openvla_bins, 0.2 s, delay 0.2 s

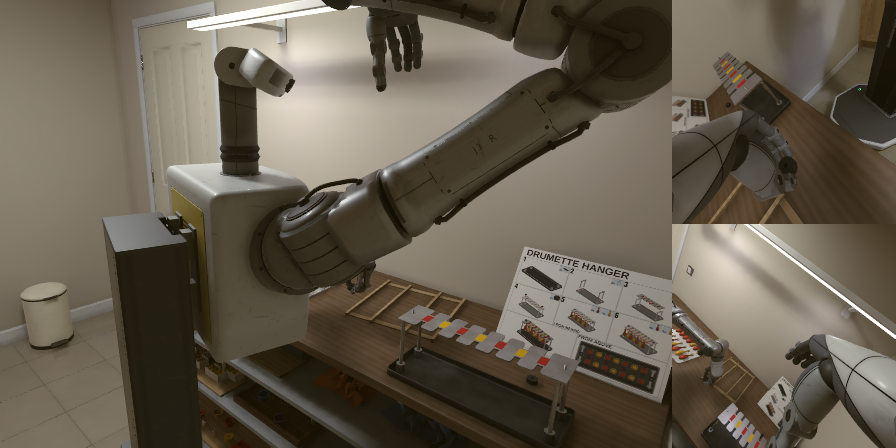R 94 -258 758, 11 86 51, 42 -50 76, 104, tips 8 -18 129, 25 120 131, 6 121 131, -11 121 127. L 50 186 1317, -19 88 44, -58 -46 67, 20, tips 15 -32 134, 26 -69 135, 7 -67 135, -11 -46 60. Base. Camera 691, 2 -96 -27

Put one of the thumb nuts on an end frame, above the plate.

128 128 128 128 128 128 255 128 128 128 128 128 128 128 128 128 128 128 128 159 124 99 128 95 113 13 128 126 128 128 129 128 128 129 128 128 128 128 128 128 128
